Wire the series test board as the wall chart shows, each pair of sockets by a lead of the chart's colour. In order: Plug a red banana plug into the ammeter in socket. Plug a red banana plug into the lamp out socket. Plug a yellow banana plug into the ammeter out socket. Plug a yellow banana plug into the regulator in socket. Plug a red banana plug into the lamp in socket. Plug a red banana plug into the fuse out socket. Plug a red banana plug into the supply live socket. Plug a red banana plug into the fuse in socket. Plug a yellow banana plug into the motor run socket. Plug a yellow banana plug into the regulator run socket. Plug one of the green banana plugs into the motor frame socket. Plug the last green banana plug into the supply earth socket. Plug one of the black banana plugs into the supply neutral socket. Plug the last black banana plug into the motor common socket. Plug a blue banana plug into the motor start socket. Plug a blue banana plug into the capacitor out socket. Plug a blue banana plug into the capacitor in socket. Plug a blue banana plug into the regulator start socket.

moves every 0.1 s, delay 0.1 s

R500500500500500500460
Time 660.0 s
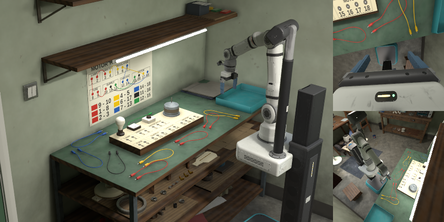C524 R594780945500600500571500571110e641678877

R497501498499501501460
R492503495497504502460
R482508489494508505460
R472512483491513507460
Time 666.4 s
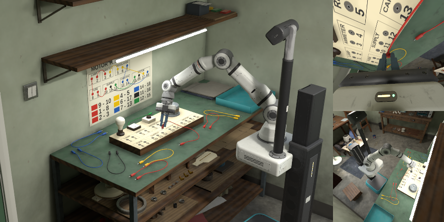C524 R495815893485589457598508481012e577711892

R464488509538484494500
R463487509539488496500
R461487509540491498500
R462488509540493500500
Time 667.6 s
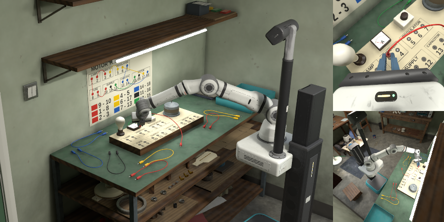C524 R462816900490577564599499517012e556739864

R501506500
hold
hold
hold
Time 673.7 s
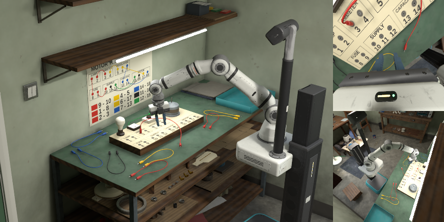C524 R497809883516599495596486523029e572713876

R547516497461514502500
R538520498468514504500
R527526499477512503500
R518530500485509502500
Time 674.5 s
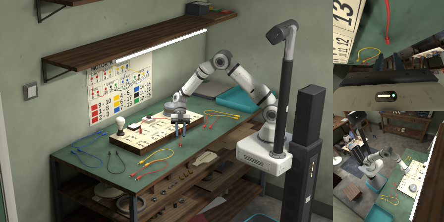C524 R521827882501572431600500502029e577715898

R500506500
hold
hold
hold
hold
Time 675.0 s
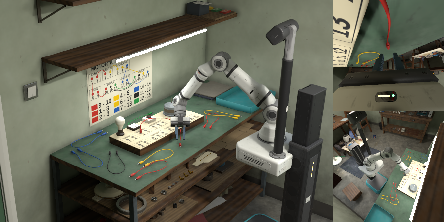C524 R521831882501572431600500502029e575717899

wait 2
R500503500
R500507500500499500500
R500511499
R501513499
R501513499
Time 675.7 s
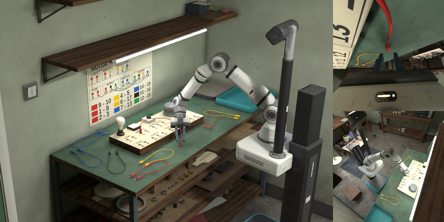C524 R521833882502572431600500503029e574719899

R501512500
R500509500
R500506500
hold
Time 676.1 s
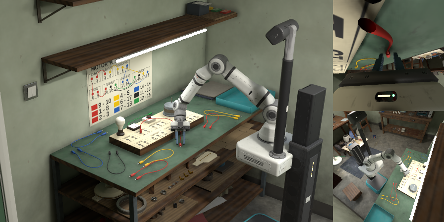C524 R521838882502572431600500503029e572722900

hold
R500500500500500500471
hold
hold
hold
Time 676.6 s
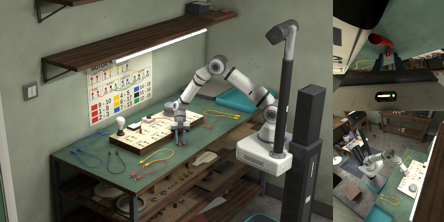C524 R521839882502572431600500503027e572722900

hold
hold
hold
hold
R500496499
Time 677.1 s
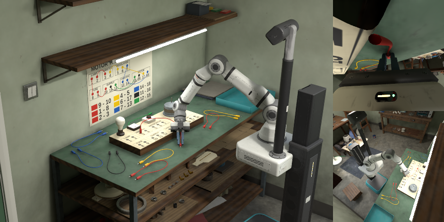C524 R521839882502572431600500503012e572722900

R500490500
R499480500
R498471502502499500500
R492463508507496501500
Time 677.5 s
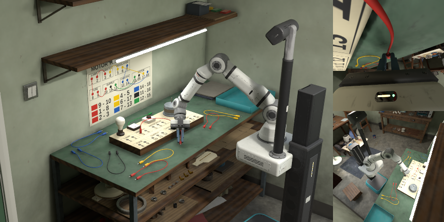C524 R521833882502572431600500503012e573720900

R485458514512494502500
R476457523519492502500
R468459531526491503500
R459460538533491505500
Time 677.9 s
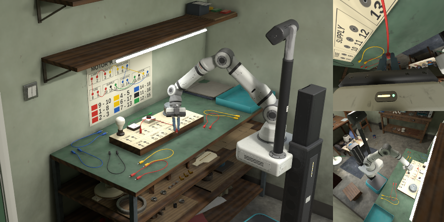C524 R514817889505585447599501512012e579711894

R453461541537492506500
R450464537538493507500
R448470528537493507500
R445477513536492508500
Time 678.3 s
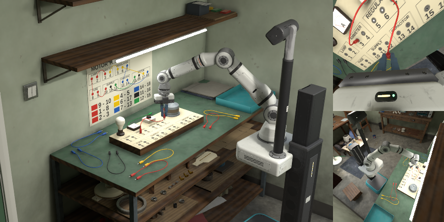C524 R494802904500600495597501524012e578708886

R443483498535491508500
R442492481534490509500
R442499469531489510500
R446507465527488511500
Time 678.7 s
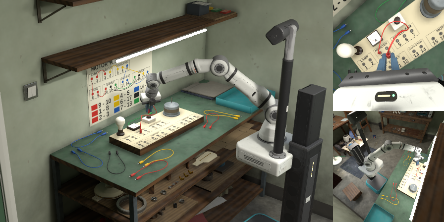C524 R472796902486590541593498536012e570715874

R453513468522489511500
R465521475517492509500
R476529482511494506500
R487536490506496503500
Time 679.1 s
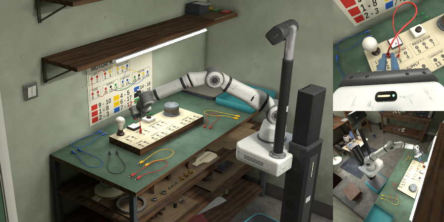C524 R454801890468573561588499547012e562727861

R494539497
R499535499501499501500
R500529499500500501500
R501520499
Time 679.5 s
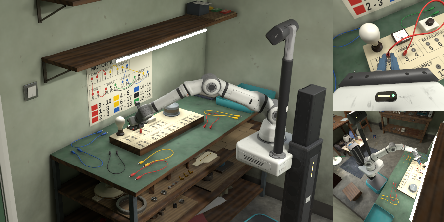C524 R452816888465569563587499550012e557736859

R501513500
R500506500
hold
R500500500
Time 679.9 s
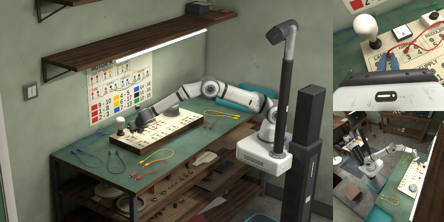C524 R452820888465570563587499549012e556739859

hold
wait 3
R500501500
R500503500
R500505500
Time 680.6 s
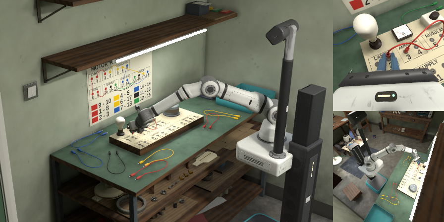C524 R452821888465570563587499550012e556739859

R500506500
R500506500
R500505500
R500505500
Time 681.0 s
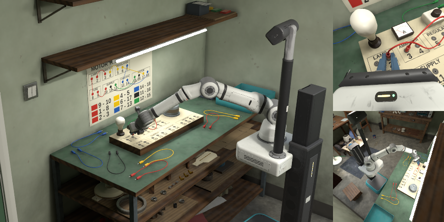C524 R452823888465570563587499550012e555740859

R500506500
hold
R500504501
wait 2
R500509501
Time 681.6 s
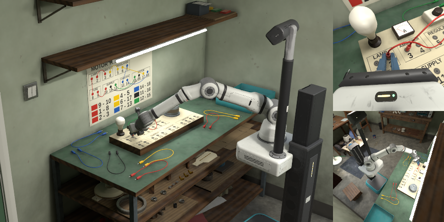C524 R452824888465569563587499550012e555741858

R500513501
R500514500
R500514501
R500513501
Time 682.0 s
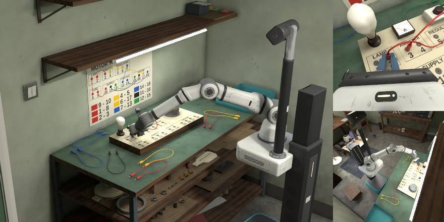C524 R452825888464569563587500550012e554742858

hold
R501506501
R501502501
R501500501
